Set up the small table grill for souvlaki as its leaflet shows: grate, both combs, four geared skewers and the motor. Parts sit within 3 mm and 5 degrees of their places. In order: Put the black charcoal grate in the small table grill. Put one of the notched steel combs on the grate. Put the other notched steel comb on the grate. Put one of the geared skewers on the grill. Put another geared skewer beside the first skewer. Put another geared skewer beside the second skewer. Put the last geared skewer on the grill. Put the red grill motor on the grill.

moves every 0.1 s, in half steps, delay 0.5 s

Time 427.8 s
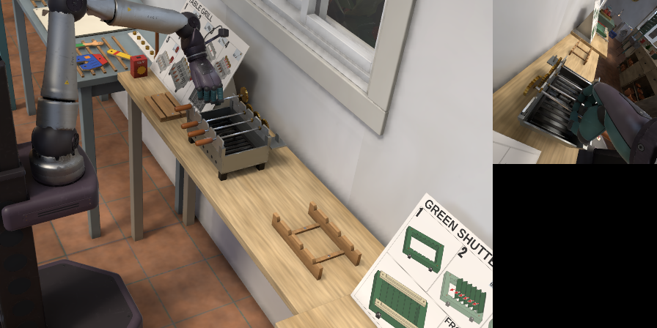C537 R495757670510599506547500412000t519538607i520552608m506545565r490542557l478541552e400679652

R499524497
R499516497
hold
hold
hold
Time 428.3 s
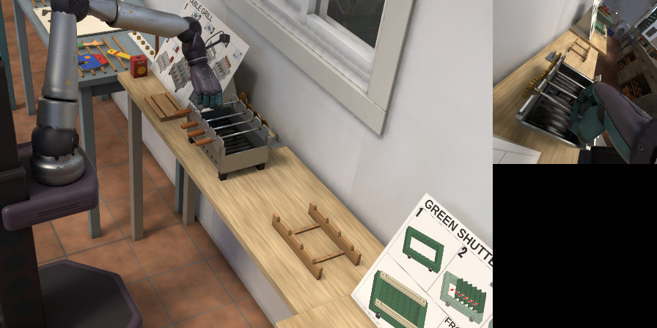C537 R495762670509599505545500411000t519538607i520552608m506545565r490542557l478541552e401680654

Rt500502499i500498499
Rt500500501i500499500
R499498497t500498500i500502500
Rt500495500i500505500
Rt500492501i499511500m500499502r500500502l500500502
Rt500495500i499508500m500499505l500500503
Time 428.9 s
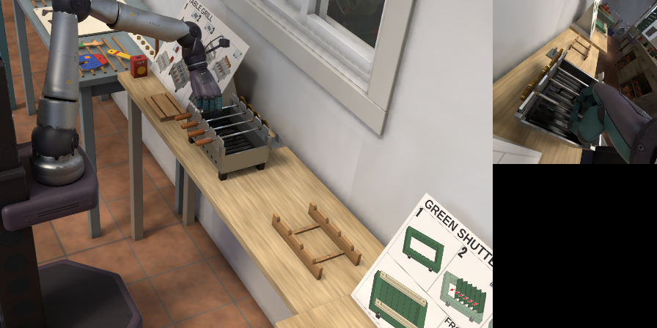C537 R495765670509600505545500411000t519538607i520552608m506545565r490542557l478541552e402680655

Rt499499500m500500506r500498506l500500503
Rt499501499i499501500m500500506l500500503
R501496498m500500504r500500503l501498503
R501480498m500500503r500500502l501498503
R501462498r500500502
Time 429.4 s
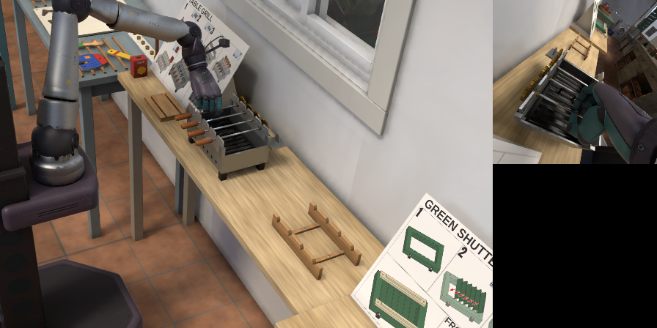C537 R495765670509600505545500411007t519531607i519561608m506544567r490542559l478541554e402680655

R499448497
R499446497r500500502l500500501
R499458497r500500501
hold
hold
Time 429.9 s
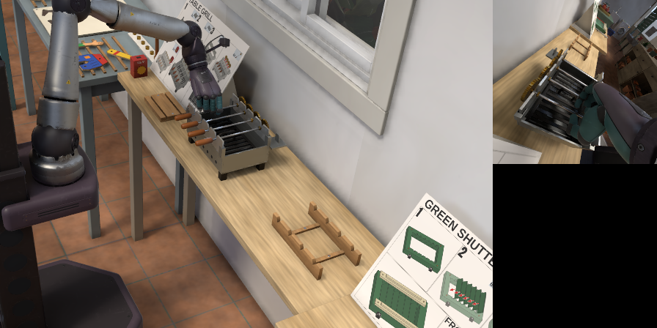C537 R495762670509599505545500411006t518532606i518562608m506544574r490540565l478539559e401680654

Rl501500500
hold
hold
Rt500499501i500501502m500500501
Rt500493509i499510511m499501511
